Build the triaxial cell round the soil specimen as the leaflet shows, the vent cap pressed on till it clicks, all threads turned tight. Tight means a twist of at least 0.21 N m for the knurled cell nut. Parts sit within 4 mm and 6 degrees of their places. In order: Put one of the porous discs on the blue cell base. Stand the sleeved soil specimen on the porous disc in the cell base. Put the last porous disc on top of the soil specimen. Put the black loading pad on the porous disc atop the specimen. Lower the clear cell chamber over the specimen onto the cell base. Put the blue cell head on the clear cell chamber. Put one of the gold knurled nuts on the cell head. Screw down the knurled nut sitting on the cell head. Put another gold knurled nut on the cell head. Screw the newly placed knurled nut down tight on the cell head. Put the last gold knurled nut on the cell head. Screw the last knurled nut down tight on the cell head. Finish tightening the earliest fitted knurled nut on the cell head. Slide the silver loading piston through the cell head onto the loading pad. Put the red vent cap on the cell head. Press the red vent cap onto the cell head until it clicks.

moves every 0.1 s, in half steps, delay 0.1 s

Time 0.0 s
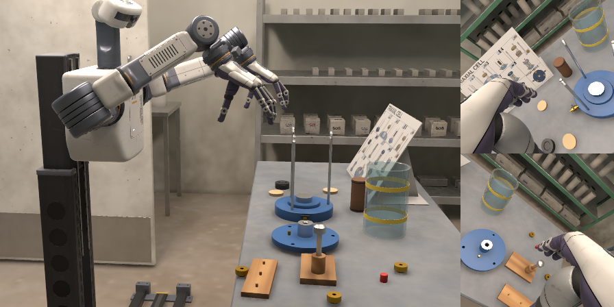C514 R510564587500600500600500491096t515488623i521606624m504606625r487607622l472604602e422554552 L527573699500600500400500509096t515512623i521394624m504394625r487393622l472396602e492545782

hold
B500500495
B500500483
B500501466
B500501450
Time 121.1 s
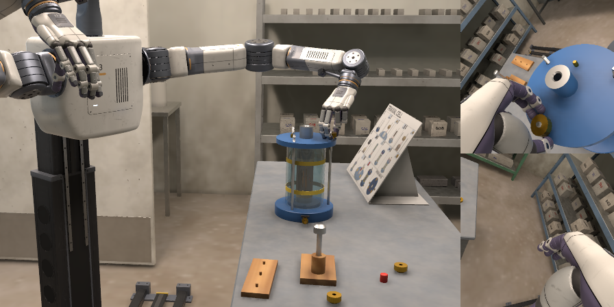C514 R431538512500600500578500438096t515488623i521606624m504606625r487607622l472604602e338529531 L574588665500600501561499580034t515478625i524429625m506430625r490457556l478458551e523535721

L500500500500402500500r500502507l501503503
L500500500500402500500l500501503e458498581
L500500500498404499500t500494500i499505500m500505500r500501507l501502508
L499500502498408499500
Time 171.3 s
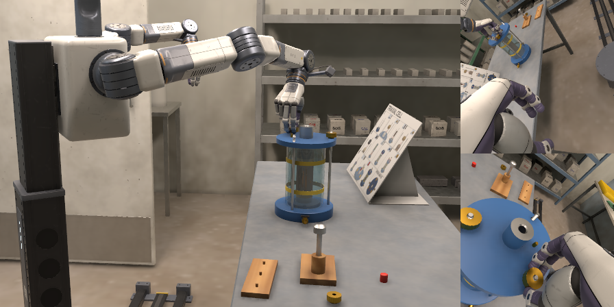C514 R548588683500600500460500408022t515527624i523565626m505564625r490543555l478542550e509527644 L461567817500600500462500592039t515480625i523427625m507426625r490460566l479461559e395525789

R503500500500498500500t503508499i499493498
R504500501500490500500t501503500i500497500m500499500
R504500501501466498500t500499500i500501500m500501500e499474492
R504500501501440498500t500497500i500503500m500503500
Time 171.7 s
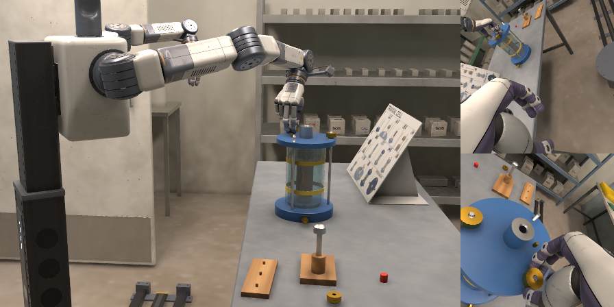C514 R548588683499600500462499407023t515526624i524565626m505564625r490543555l478542550e509527644 L461567817500600500462500592039t515480625i523427625m507426625r490460566l479461559e395525789

R503500500501410498500t500495500i500504500m500504500
R503500500500390500500i500503500
R500498500500376500500t500499500m500502500e504438434
R500498500500372500500i500503500m500503500r500499502l500499501
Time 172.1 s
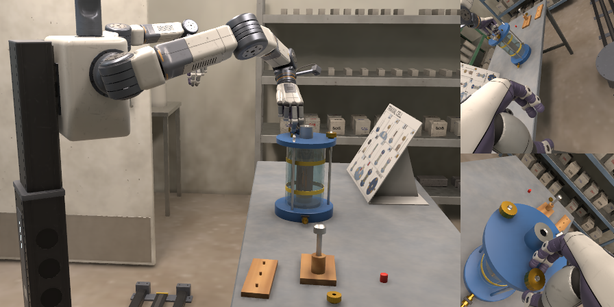C514 R548588683500600500512500401031t515522624i524570626m505568626r490543555l478542550e510518638 L461568817500600500462500592039t515480625i523427625m507426625r490460566l479461559e395525789

R498500499500372500500i500502500l501497503
R498500499500374500500i500501499m501502500r500498506l500499504e516482394
R498500499500374500500r500499503l500499503
R500500500501374498500t500499500r500498506l500500506
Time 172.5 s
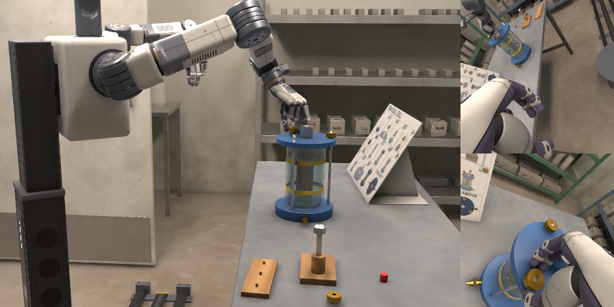C514 R548588683500600500587500451033t515523624i524572625m506571626r490542560l478540554e512510622 L461568817500600500462500592039t515480625i523427625m507426625r490460566l479461559e395525789

R500500500500372500500r500499505e503504382
R498500499502374501500r500499505
R500500500502382501500e496520399
R501502498502392501500l501500501
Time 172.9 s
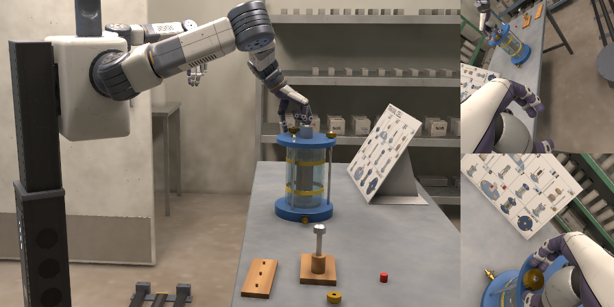C514 R548588683500600499595501531034t515522624i524572625m506571626r490540565l478539559e513511600 L461567817500600500462500592039t515480625i523427625m507426625r490460566l479461559e395525789

R501502498500402500500
R503502500502412501500
R503500500503418500500
R503500503503420500500e510568472
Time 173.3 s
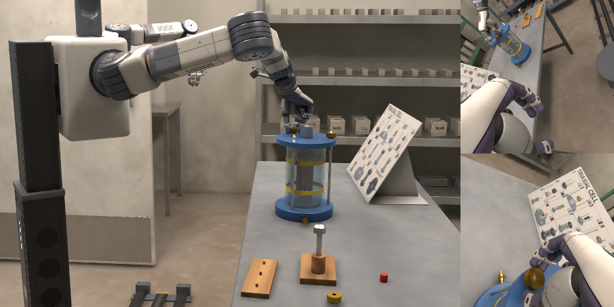C514 R548588683500600499559501581034t515522624i524572625m506571626r490540566l479539560e512517587 L461567817500600500462500592039t515480625i523427625m507426625r490460566l479461559e395525789

R502500501501418498500e516588487
R501502498500416500500
R503502497500410500500
R501500498500402500500
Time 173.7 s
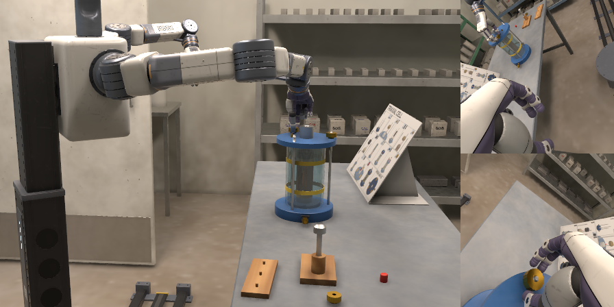C514 R548588683500600500510500599034t515522624i524572625m506571626r490540566l479539560e515530584 L461567817500600500462500592039t515480625i523427625m507426625r490460566l479461559e395525789

R499500502500392500500
R499500502500382500500
R500502503500376500500e512518625
R500502503500374500500
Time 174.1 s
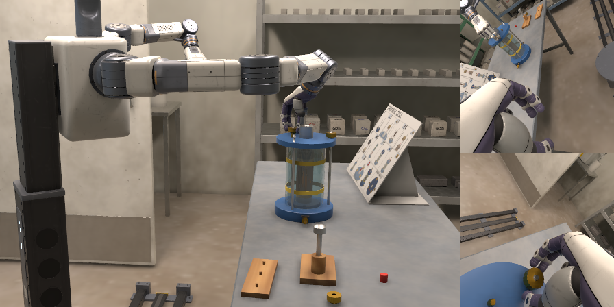C514 R548588683500600500443500582034t515522624i524572625m506571626r490540566l479539560e518539596 L461567817500600500462500592039t515480625i523427625m507426625r490460566l479461559e395525789

R500500503498374499500t500505500i500496500m500494499
R499500502498386499500
R497498500498404499500i500496500m500495500
R498500499497432497500t500504500i500496500m500496500e479484583
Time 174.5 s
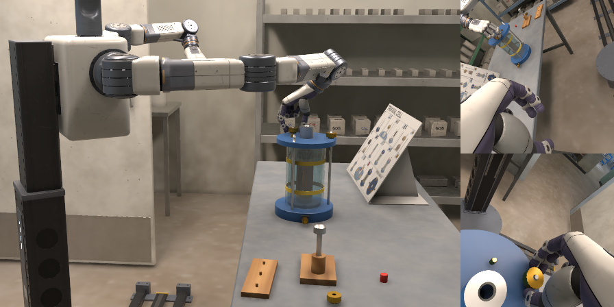C514 R548588683499600501402499519026t515526624i524568625m506566625r490540566l479539560e518540623 L461568817500600500462500592039t515480625i523427625m507426625r490460566l479461559e395524789

R501500498497456497500t500499500i500496500m500496500
R503498500497476497500i500496500m500495500e486478533
Rt500503500i499500500m500499500 Le500500500
R504500498498510499500t500509499i499499500m500498499r500500499l500500499e500486490
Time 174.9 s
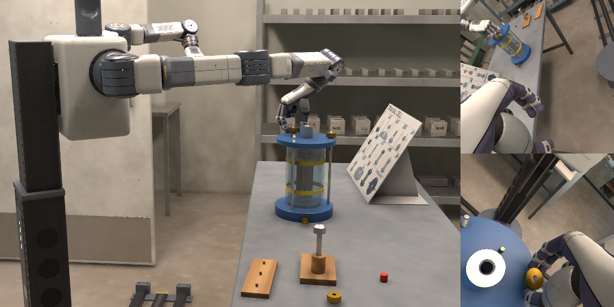C514 R548588683499600500400499492025t515524625i524565625m506564626r490540566l479539560e514538635 L461567817500600500462500592039t515480625i523427625m507426625r490460566l479461559e395524789

R503502497498534499500t501512497i499496498m500496497r500500497l500500497 Le501510498
R504498498500570497500m500495498e523488414
R501502496500602497500i500494498r500500497l501500497
R501498496500620500500t502510498r500500497l501501498e519482349
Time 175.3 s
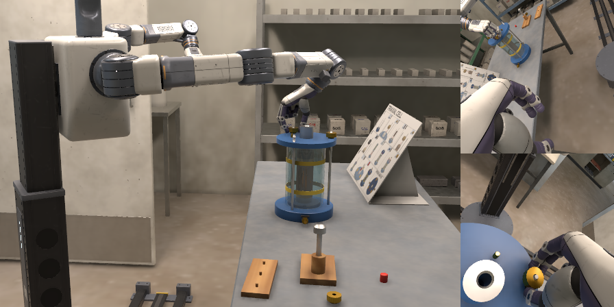C514 R548588683501600500402501520023t514527624i524566625m506564625r490540563l479539557e516537629 L461568817500600500462500592039t515480625i523427625m507426625r490460566l479461559e395525789

R500498497502626501500m499494498r500500497l501501498
R500498497502626501500r500500497l500500498e494476354
R498498499503626500500
R498498499503620500500t503510498r500501497l500500498e480458394
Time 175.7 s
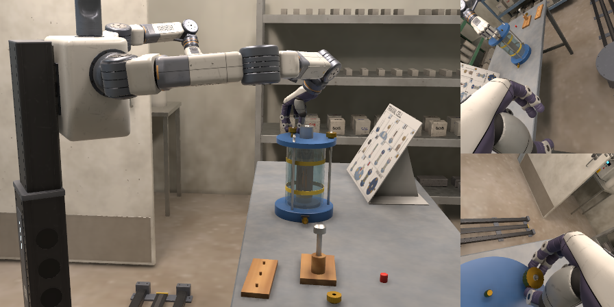C514 R548588683500600499438501578022t514527624i524566625m506564625r490540560l479540555e518534602 L461568817500600500462500592039t515480625i523427625m507426625r490460566l479461559e395524789

R498498499503610500500
R497498500503598500500
R499498502501586498500r499501498l500501498e479432478
R499498502501578498500
